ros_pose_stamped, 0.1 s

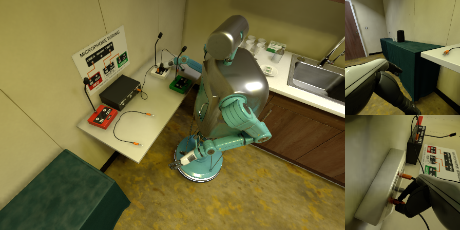R 353 -570 58, 49 -70 -52, 84 54 8, 2, tips 12 33 124, 16 56 125, 6 45 63. L 284 249 -26, 56 -32 -76, -63 -77 -14, 96, tips 15 12 123, 21 -106 124, 4 -106 125. Base. Camera 387 654 960, -8 -60 -80, -100 6 6
right_pose: {position: {x: 0.3533, y: -0.5699, z: 0.0584}, orientation: {x: 0.436, y: 0.755, z: -0.206, w: 0.445}}
right_gripper: {position: 0.0022}
right_thumb: {thumb_x: 0.0125, thumb_y: 0.0330, thumb_z: 0.1237}
right_index: {index_x: 0.0161, index_y: 0.0556, index_z: 0.1255}
right_middle: {middle_x: 0.0062, middle_y: 0.0448, middle_z: 0.0628}
left_pose: {position: {x: 0.2844, y: 0.2488, z: -0.0261}, orientation: {x: 0.876, y: -0.337, z: 0.340, w: 0.054}}
left_gripper: {position: 0.0960}
left_thumb: {thumb_x: 0.0152, thumb_y: 0.0120, thumb_z: 0.1231}
left_index: {index_x: 0.0212, index_y: -0.1057, index_z: 0.1242}
left_middle: {middle_x: 0.0041, middle_y: -0.1062, middle_z: 0.1253}
base: {forward: 0.0000, left: 0.0000, turn_left: 0.000}

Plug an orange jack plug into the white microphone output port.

right_pose: {position: {x: 0.3534, y: -0.5708, z: 0.0472}, orientation: {x: 0.436, y: 0.759, z: -0.205, w: 0.438}}
right_gripper: {position: 0.0000}
right_thumb: {thumb_x: 0.0195, thumb_y: 0.0617, thumb_z: 0.1118}
right_index: {index_x: 0.0222, index_y: 0.0257, index_z: 0.1095}
right_middle: {middle_x: 0.0061, middle_y: 0.0446, middle_z: 0.0629}
left_pose: {position: {x: 0.2846, y: 0.2482, z: -0.0256}, orientation: {x: 0.876, y: -0.337, z: 0.340, w: 0.053}}
left_index: {index_x: 0.0212, index_y: -0.1056, index_z: 0.1243}
left_middle: {middle_x: 0.0041, middle_y: -0.1061, middle_z: 0.1253}
base: {forward: 0.0000, left: 0.0002, turn_left: 0.000}
